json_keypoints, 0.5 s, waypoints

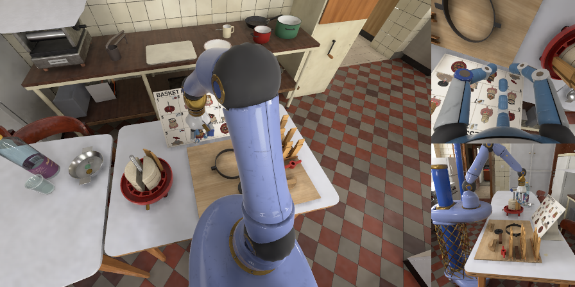R 487 93 227, 3 -1 -100, 17 99 -1, 26, tips 0 -21 147, 18 10 147, -18 10 146. Base. Head -13 54. Camera 11 135 832, 57 -13 -81, -22 -97 0
{"arm": {"points": [483.6, 94.3, 347.4, 483.4, 70.3, 227.6, 491.2, 115.6, 227.3], "thumb": [0.0, -21.1, 146.8], "index": [18.2, 10.3, 146.5], "middle": [-18.1, 10.4, 146.3]}, "base": [0.0, 0.0, 0.000], "head": [-0.225, 0.948]}

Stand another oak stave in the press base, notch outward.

{"arm": {"points": [487.2, -49.5, 331.7, 470.9, -65.5, 211.6, 506.2, -36.0, 211.7], "thumb": [0.0, -21.0, 146.0], "index": [18.4, 10.3, 146.5], "middle": [-18.2, 10.5, 146.3]}, "base": [0.1, -0.1, 0.000]}
